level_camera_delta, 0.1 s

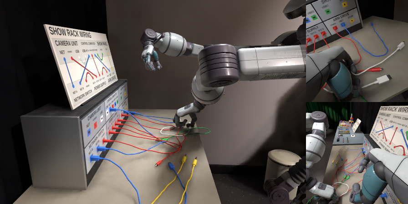R 17 142 1203, 39 89 -24, -50 -1 -87, 21, tips 24 29 134, 25 87 135, 9 54 93. L 177 465 1143, 2 98 21, 99 0 -13, 8, tips 24 -38 133, 26 -79 135, 9 -54 93. Base. Camera 1275, 0 26 97, 100 1 0

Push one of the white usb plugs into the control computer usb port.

R500500500500500500501t500500500i500501500m500500500 L501485502500500500507t500505500i499496500m500500500 B500500500
